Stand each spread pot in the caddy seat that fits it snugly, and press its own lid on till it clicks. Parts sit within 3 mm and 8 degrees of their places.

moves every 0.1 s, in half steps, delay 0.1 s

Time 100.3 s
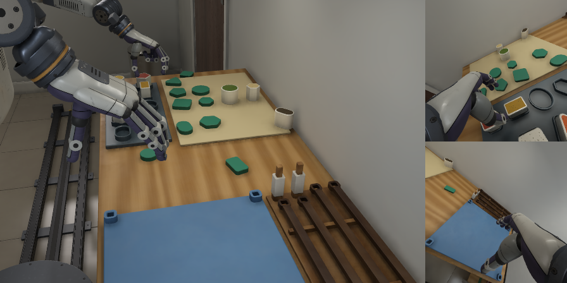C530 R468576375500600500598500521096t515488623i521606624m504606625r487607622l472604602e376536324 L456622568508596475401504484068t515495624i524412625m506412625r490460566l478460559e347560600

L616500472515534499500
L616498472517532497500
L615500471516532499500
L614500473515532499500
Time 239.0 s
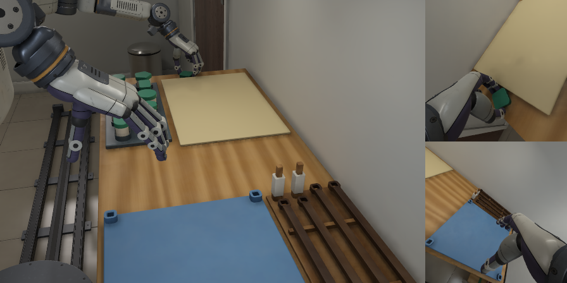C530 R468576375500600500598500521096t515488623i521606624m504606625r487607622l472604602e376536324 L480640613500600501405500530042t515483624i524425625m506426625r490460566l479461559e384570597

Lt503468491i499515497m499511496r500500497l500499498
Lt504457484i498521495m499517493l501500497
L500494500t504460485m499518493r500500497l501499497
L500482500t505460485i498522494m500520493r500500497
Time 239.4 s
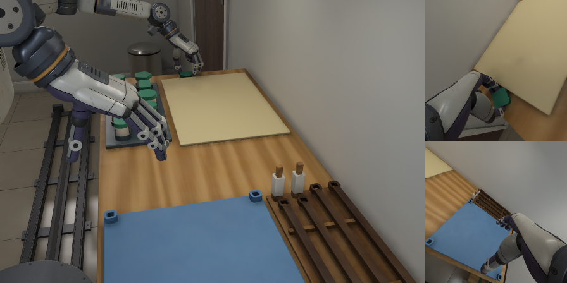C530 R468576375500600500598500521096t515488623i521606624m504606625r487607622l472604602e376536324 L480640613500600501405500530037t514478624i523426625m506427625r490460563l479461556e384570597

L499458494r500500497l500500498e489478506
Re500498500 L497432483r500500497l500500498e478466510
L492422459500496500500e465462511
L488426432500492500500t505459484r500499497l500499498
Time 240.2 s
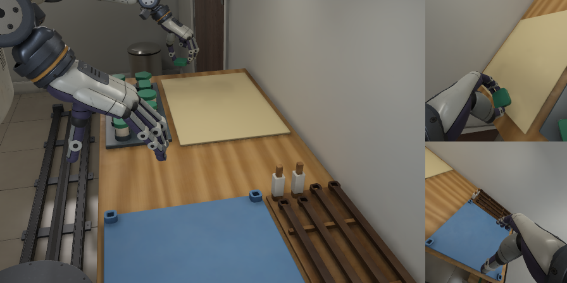C530 R468576375500600500598500521096t515488623i521606624m504606625r487607622l472604602e376536324 L476621593500600501402500521037t514479624i524427625m507427625r490459558l478459552e373561600

L479500385498484500500
L480500383498484502500t506459484r499498499
L479500385498484502500e520494500
L479500385498484502500e529492496
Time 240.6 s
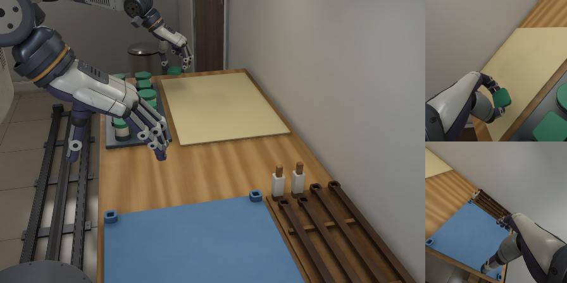C530 R468576375500600500598500521096t515488623i521606624m504606625r487607622l472604602e376536324 L472621567500600501400500508037t514479624i524427625m507427625r490457556l478458551e372560600

L481500386500484500500
L479500385500484500500
L479500385500484502500
L479500385498484502500
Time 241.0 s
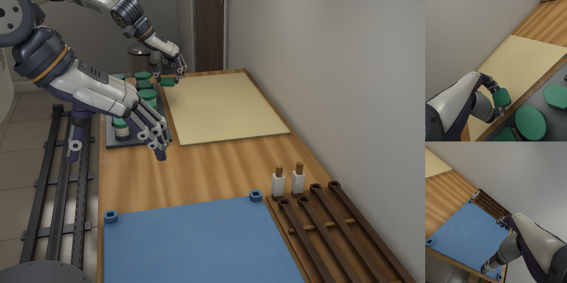C530 R468576375500600500598500521096t515488623i521606624m504606625r487607622l472604602e376536324 L468620544500600501400500497037t515479624i524427625m507427625r490457556l478458551e381560598

L479500385498484502500
L479502385500484500500e598506462
L479502385500482500500e609504450
L481504390500480500500e614504436
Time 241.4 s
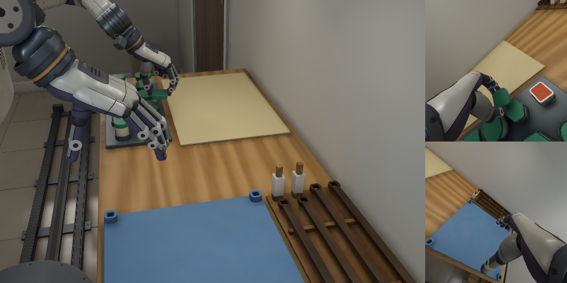C530 R468576375500600500598500521096t515488623i521606624m504606625r487607622l472604602e376536324 L464621524500600500401500488037t515479624i524427625m507427625r490457556l478458551e394562594

L484508403500484502500
L486510423500492502500
L492512453
L494512478
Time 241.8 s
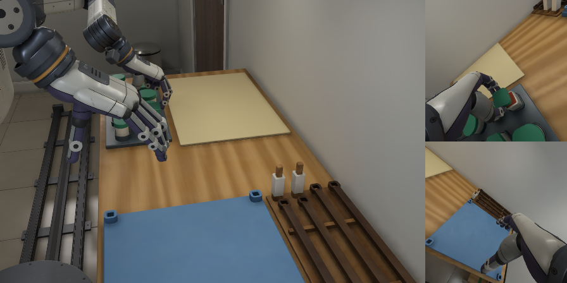C530 R468576375500600500598500521096t515488623i521606624m504606625r487607622l472604602e376536324 L461622506500600500402500479037t515479624i524427625m507427625r490457556l478458551e416564581

L497512493
hold
hold
hold
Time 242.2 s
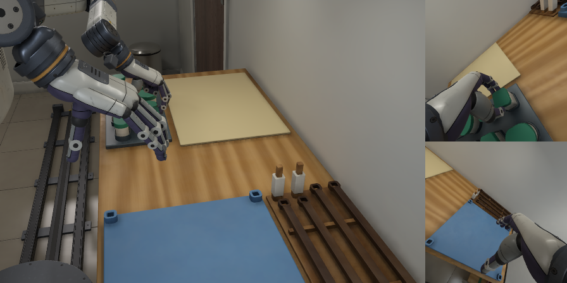C530 R468576375500600500598500521096t515488623i521606624m504606625r487607622l472604602e376536324 L461624505499600500402499479037t515479624i524427625m507427625r490457556l478458551e416565580

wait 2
L500502500498494498500
L500504500499488496500
L500508498
L500512500
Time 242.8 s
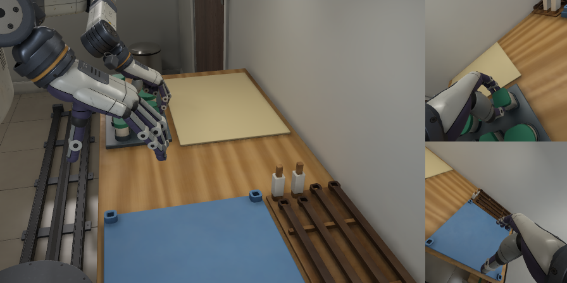C530 R468576375500600500598500521096t515488623i521606624m504606625r487607622l472604602e376536324 L461624505501600499403501474037t515479624i524427625m507427625r490457556l478458551e417566580

L500514500
L500514500
L500514500t507459484i497522494
L500516500
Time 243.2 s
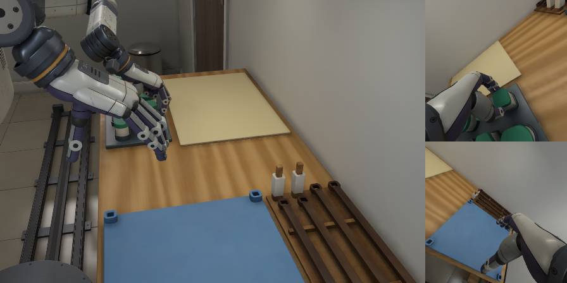C530 R468576375500600500598500521096t515488623i521606624m504606625r487607622l472604602e376536324 L461627505501600499404501474037t515479624i524427625m507427625r490457556l478458551e417568579

L500516500
L500516500
L500520500
L500520500
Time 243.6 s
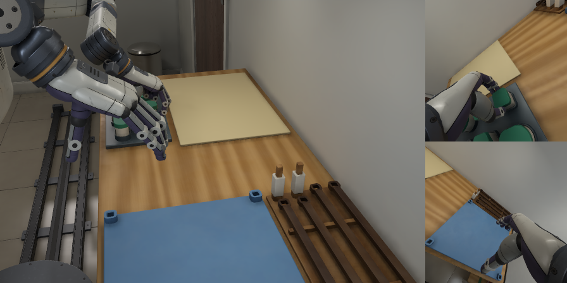C530 R468576375500600500598500521096t515488623i521606624m504606625r487607622l472604602e376536324 L461628505502600499403502474037t515479624i524427625m507428625r490457556l478458551e417569579

Lt504459483i498520494
L500520500500500502500
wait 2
L500510500
L500504500t503468490i498515496m499514495e502494500
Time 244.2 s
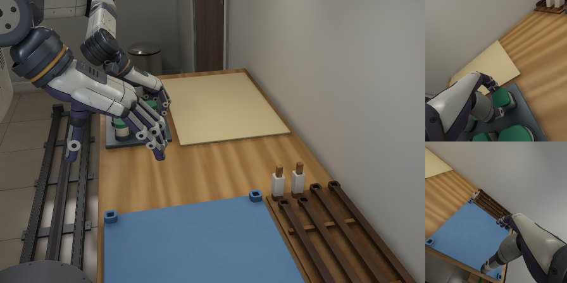C530 R468576375500600500598500521096t515488623i521606624m504606625r487607622l472604602e376536324 L461628505502600499404502474037t515479624i524427625m506428624r490457556l478458551e417569579

L500504500t501489498i499505499m500505499
L500504500t500501500i500499500m500499500
Lt500503500i500497500m500497500
Lt500504500i500495500m500495500
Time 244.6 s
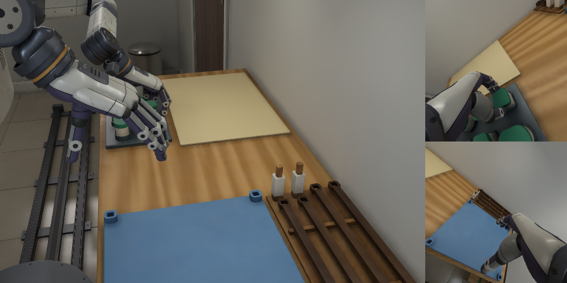C530 R468576375500600500598500521096t515488623i521606624m504606625r487607622l472604602e376536324 L461628505502600499404501474040t515481624i524426625m506426625r490457556l478458551e417568579

Lt500507500i500492500m500493500r500502504l500502504
Lt500505500i500495500m500495500l500501503
Lt500502500i500499500m500498500r500502507l501502506
L500498500r500500504l501500503
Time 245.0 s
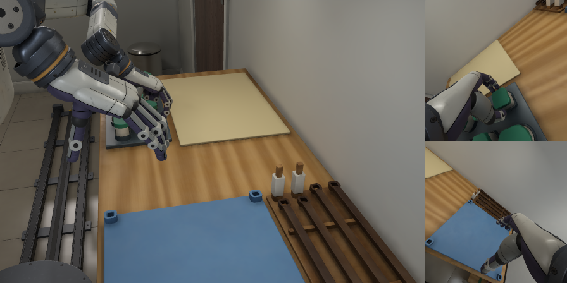C530 R468576375500600500598500521096t515488623i521606624m504606625r487607622l472604602e376536324 L461629505501600499403501474053t514487624i524419625m506420625r490458559l478460553e417568579

L500488500r500500504l500500503
L500474500t501506500i499494500m500494500l500500502
L500450500t501514500i499486500m500486500r500500502
L500428500
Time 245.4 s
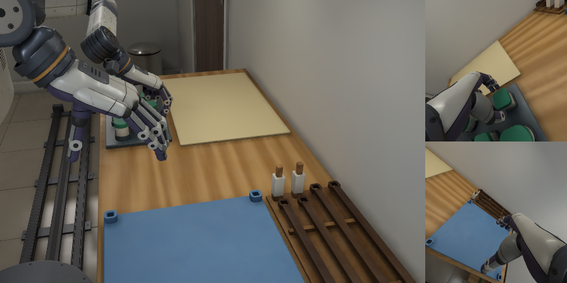C530 R468576375500600500598500521096t515488623i521606624m504606625r487607622l472604602e376536324 L461626505501600499403501474054t515488624i524419625m506419625r490459564l478460557e417567580

L491410496i500492500m500492500r500501501l501500501e502448502
L481402492t500503500r500501501e502440498
L470404486e505438495
L465414484r500500501
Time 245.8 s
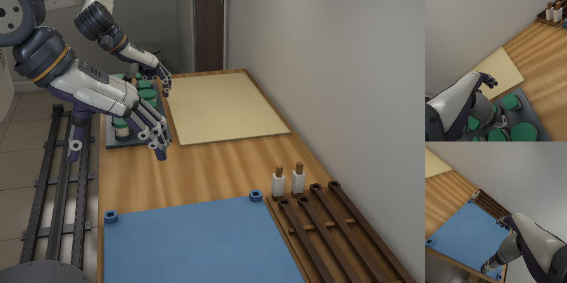C530 R468576375500600500598500521096t515488623i521606624m504606625r487607622l472604602e376536324 L459608504502600499404501474080t515501624i523406625m506406625r490460565l479460559e417555580

L466432485
L476452489l500501501
L485470493
L493484496
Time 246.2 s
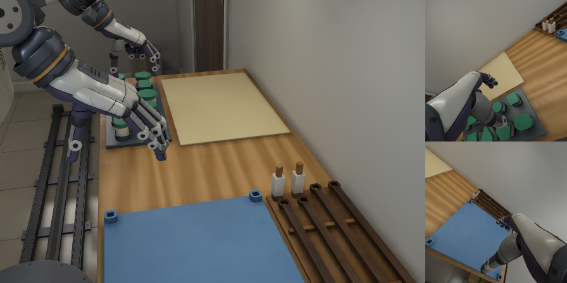C530 R468576375500600500598500521096t515488623i521606624m504606625r487607622l472604602e376536324 L453596501502600499403501474080t515501624i523406625m506406625r490460566l479461559e418550578

L496492499
L498498500
hold
hold
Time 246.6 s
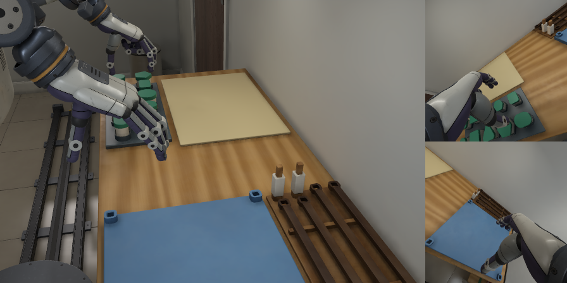C530 R468576375500600500598500521096t515488623i521606624m504606625r487607622l472604602e376536324 L452594501501600499403501474080t515501624i523406625m506406625r490460566l479461560e418548578

hold
hold
hold
hold
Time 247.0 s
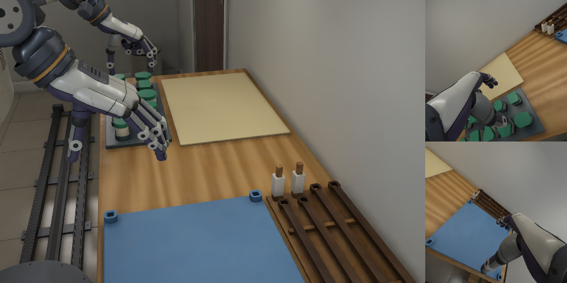C530 R468576375500600500598500521096t515488623i521606624m504606625r487607622l472604602e376536324 L452594501501600499403501474080t515501624i523406625m506406625r490460566l479461560e418548578

hold
hold
hold
hold
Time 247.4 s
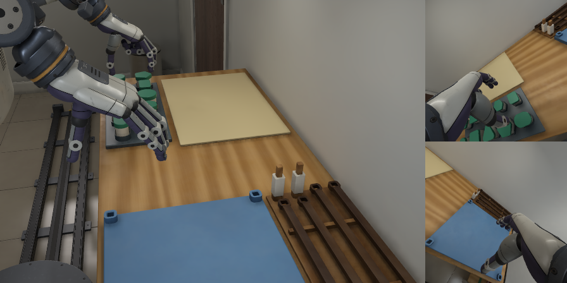C530 R468576375500600500598500521096t515488623i521606624m504606625r487607622l472604602e376536324 L452594501501600499403501474080t515501624i523406625m506406625r490460566l479461560e418548578

done
